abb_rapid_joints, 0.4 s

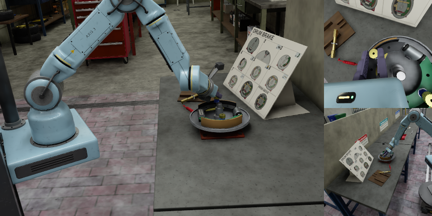R joints 17 43 -12 111 100 53 21, 642 -164 103, 77 26 -58, 32 -95 0, 20. Torso joints 501. Base. Camera -53 -1118 580, 40 82 -40, 89 -46 -7
MoveAbsJ [17.2,43.0,-12.3,110.6,100.1,52.8,21.0], vmax, fine, tool0;
g_MoveTo 20.5;
Set_torso [500.8];
Set_base [0.0,0.0,0.0];

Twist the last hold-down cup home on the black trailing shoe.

MoveAbsJ [17.1,43.8,-12.2,110.6,101.0,53.2,20.0], vmax, fine, tool0;
g_MoveTo 0.0;
